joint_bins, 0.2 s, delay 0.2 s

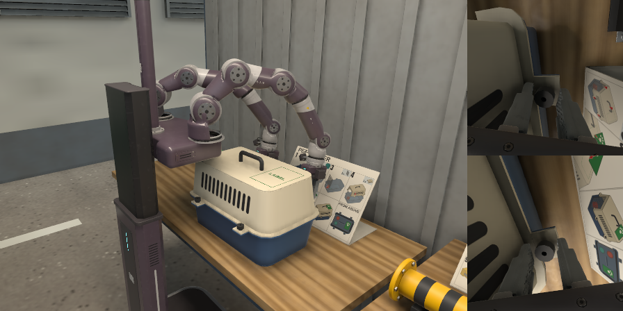R joints 29 42 47 61 -9 40 75, 394 -399 167, -20 -1 -98, 97 -10 -20, 33. L joints -41 63 22 58 11 48 -72, 387 -139 165, -22 1 -98, 94 -26 -21, 33. Torso joints 878. Base. Camera -601 -1227 780, 57 75 -33, 80 -61 0

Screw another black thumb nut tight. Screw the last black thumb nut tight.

128 129 127 127 127 129 126 49 129 129 128 127 129 129 129 49 128 128 128 128
